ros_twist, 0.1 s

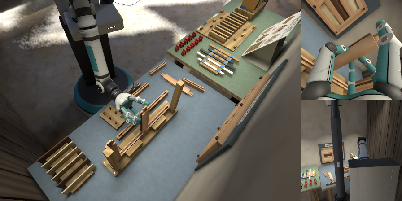R 808 45 214, 93 37 -4, 37 -93 0, 38, tips 0 -28 147, 89 -29 145, 16 21 147, -16 21 147, -91 -30 145. Base. Camera 1134 -108 934, -46 27 -85, 44 90 5

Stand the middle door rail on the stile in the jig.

twist: {linear: {x: 0.001, y: 0.001, z: -0.023}, angular: {x: 0.00, y: 0.00, z: 0.00}}
gripper: {position: 0.023}
thumb: {thumb_x: 0.000, thumb_y: 0.000, thumb_z: 0.000}
index: {index_x: 0.000, index_y: 0.000, index_z: 0.000}
middle: {middle_x: 0.000, middle_y: 0.000, middle_z: 0.000}
ring: {ring_x: 0.000, ring_y: 0.000, ring_z: 0.000}
little: {little_x: 0.000, little_y: 0.000, little_z: 0.000}
cmd_vel: {linear: {x: 0.000, y: 0.000}, angular: {z: 0.00}}
